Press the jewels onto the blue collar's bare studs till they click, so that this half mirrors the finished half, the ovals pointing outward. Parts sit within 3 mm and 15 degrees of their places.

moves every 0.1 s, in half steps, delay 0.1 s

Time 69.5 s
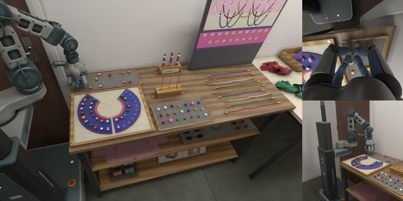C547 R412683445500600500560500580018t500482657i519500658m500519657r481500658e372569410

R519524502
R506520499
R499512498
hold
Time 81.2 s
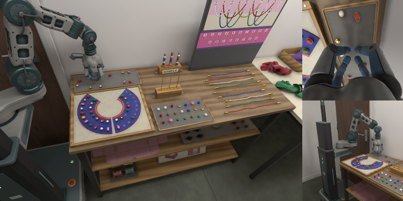C547 R430680461500600500560500580023t500479657i521500657m500521658r479500658e386572423

R488510512
R497504504
hold
hold
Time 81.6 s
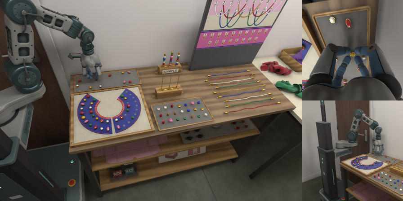C547 R427683464500600500560500580023t500479657i521500657m500521658r479500658e386573426

R513508500
R523518502
R519524502
R507522501
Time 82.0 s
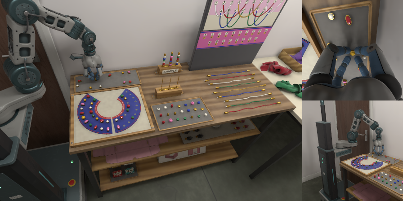C547 R429684465500600500560500580023t500479657i521500657m500521658r479500658e388574427

R500514500
hold
hold
Rt500504500i496500500m500495500r505500500
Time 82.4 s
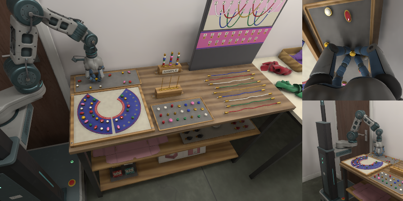C547 R430687465500600500560500580023t500479657i521500657m500521657r479500657e390575428

hold
Rt500504500m500495500
Rt500504500i496500500m500495500r505500500
Rt500499500i501500500m500495500r505500500
Rt500500499i499500499m500498499r501500499
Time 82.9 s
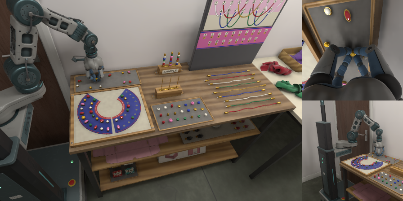C547 R431687465501600500560499580015t500483658i518500658m500517658r484500658e390575428

Rt500501499i498500499r501500499
hold
R497500499
R497492499
R501478497m500498499r502500499
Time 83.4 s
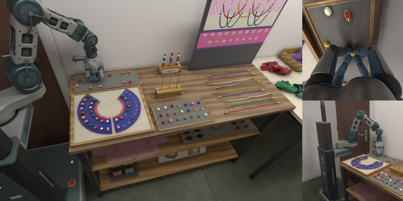C547 R430687465500600500560500580015t500483657i518500657m500517657r484500657e390575428

R503462496
R514458487
R531462472
R551474454
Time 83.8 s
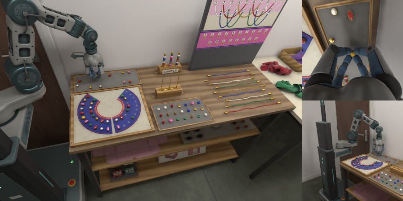C547 R432680463500600500560500580015t500483657i518500657m500516657r484500657e388573425

R566488439
R575498433e545506465
R577500430
R578500427
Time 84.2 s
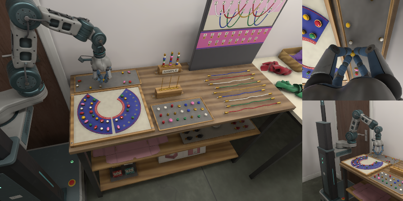C547 R447677450500600500560500580015t500483657i518500657m500516657r484500657e394573418

R577500430
R577500430
R579500429
R579500429r501501499
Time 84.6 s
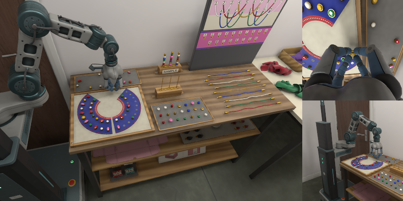C547 R463677435500600500560500580015t500483657i518500657m500516657r484500657e404576412

R577500430r501501499
R577500430
R577500430
R573502434
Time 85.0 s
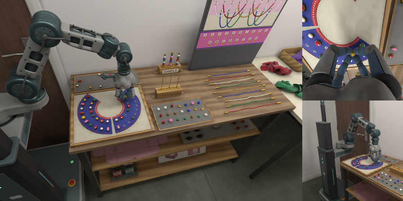C547 R480677420499600500560500580015t500483657i518500657m500516657r484500657e415581405

R564504443
R550508456
R534510468
R520514482
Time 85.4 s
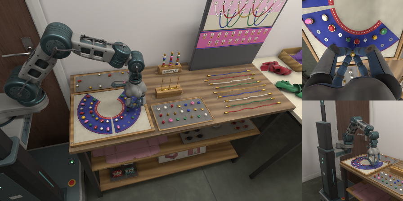C547 R493678409499600500560500580015t500483657i518500657m500516657r484500657e425587399

R507520492
R502518499
R499510503
R498502501
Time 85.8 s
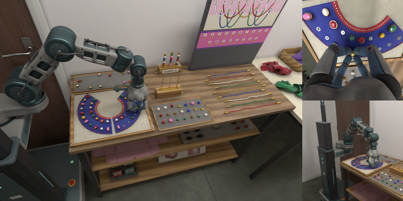C547 R494682407500600500560500580015t500483657i518500657m500516657r484500657e428590398

hold
hold
R500504500t500504498i494501497m499494497r506501498
R500510500t500507497i489501494m499489495r511501495
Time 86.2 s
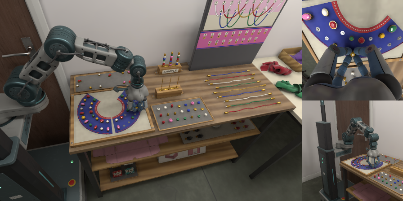C547 R494682407500600500560500580015t500483657i518500657m500516657r484500657e428590398

R500512500t500510495i485501492m499485492r515501493
R500512500i485501493m499486493r514501493
R500514500i486501493m499486493r513501493
R500518500i486501493m499487493r513501493
